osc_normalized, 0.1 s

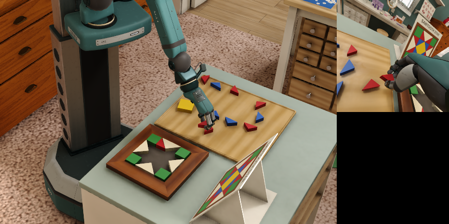R 633 131 78, 3 15 -99, 100 -1 3, 17, tips 15 31 124, 24 63 125, 6 63 125. Base. Camera 1789 -756 1352, -64 41 -65, 51 86 4

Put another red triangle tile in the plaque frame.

[0.023, -0.160, 0.000, 0.021, 0.000, -0.098, 0.96, 0.000, 0.000, 0.000, 0.000, 0.000, 0.000, 0.000, 0.000, 0.000, 0.000, 0.000, 0.000]
